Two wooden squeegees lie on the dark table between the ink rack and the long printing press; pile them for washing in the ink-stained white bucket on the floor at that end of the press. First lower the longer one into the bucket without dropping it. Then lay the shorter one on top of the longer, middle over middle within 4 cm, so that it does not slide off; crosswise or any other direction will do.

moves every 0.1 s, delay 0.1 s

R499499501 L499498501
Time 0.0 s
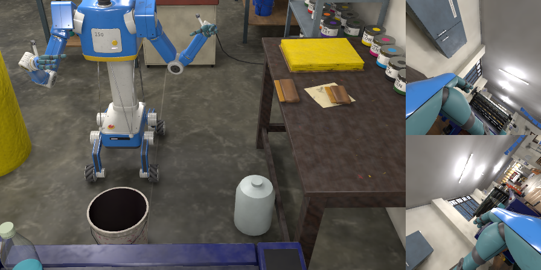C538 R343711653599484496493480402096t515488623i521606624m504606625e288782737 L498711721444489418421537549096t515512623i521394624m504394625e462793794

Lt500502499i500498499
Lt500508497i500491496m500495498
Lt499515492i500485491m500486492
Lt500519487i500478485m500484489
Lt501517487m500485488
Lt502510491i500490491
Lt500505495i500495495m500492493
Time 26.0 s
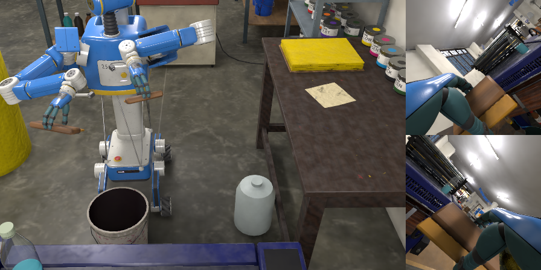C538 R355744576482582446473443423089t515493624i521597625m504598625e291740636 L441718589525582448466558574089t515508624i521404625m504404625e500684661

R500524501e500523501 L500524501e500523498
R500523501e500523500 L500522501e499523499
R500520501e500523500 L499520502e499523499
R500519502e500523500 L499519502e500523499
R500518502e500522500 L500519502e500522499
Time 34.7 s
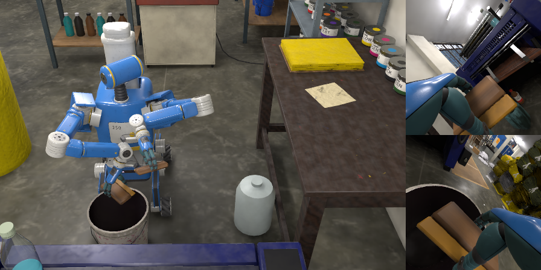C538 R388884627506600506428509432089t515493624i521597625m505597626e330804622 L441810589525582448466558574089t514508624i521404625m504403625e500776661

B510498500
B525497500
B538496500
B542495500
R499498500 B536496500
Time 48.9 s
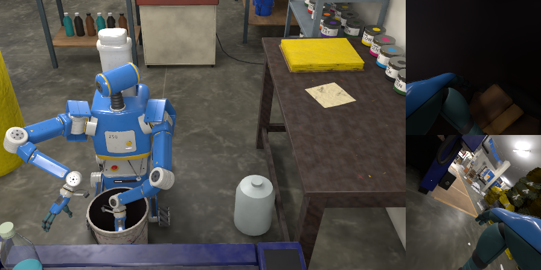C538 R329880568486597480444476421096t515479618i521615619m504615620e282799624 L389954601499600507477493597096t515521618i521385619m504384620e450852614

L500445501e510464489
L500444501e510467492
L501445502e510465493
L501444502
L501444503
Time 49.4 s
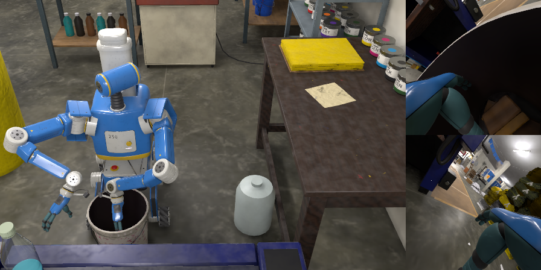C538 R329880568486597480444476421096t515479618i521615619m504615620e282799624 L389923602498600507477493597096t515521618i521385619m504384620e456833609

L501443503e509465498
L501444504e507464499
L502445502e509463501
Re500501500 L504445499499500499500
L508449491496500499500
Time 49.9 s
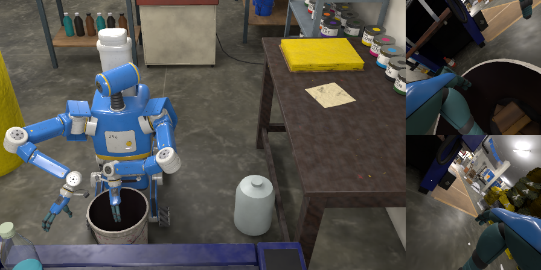C538 R329880568486597480444476421096t515479618i521615619m504615620e282799624 L390895603499600507477493597096t515521618i521385619m504384620e461815608

L513456481492500498500
L518462472489500497500e516473508
L520471468487500497500e516477509
L519479470488500498500
L514485477491500498500
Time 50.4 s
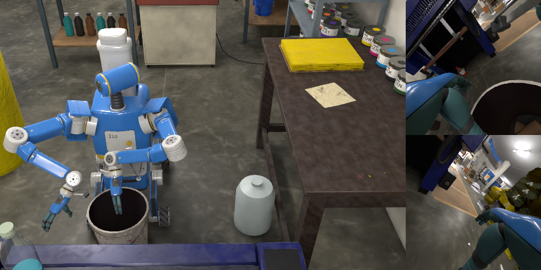C538 R330880568486597480444476421096t515479618i521615619m504615620e282799624 L397874592502600492477508597096t515521618i521385619m504384620e469800612

L509490486494500499500
hold
hold
hold
hold
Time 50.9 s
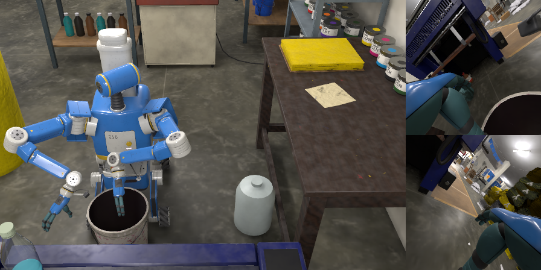C538 R329880568486597480444476421096t515479618i521615619m504615620e282799624 L401870585504599483478517596096t515521618i521385619m504384620e472798613

hold
hold
hold
hold
hold
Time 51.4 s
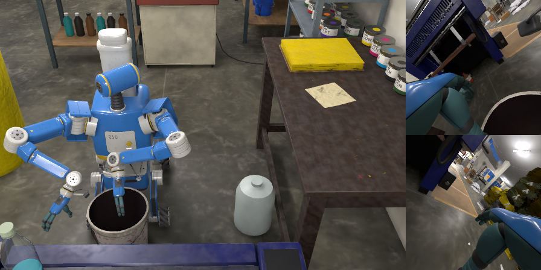C538 R330880568486597480444476421096t515479618i521615619m504615620e282799624 L401870585504599483478517596096t515521618i521385619m504384620e472798613

hold
hold
hold
hold
hold
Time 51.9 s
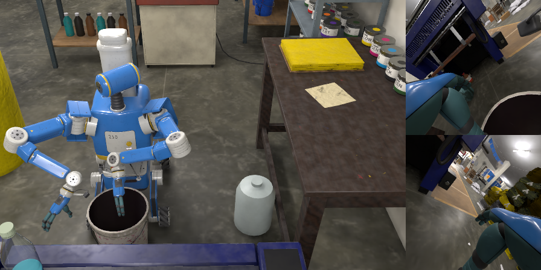C538 R330880568486597480444476421096t515479618i521615619m504615620e282799624 L401870585504599483478517596096t515521618i521385619m504384620e472798613

done
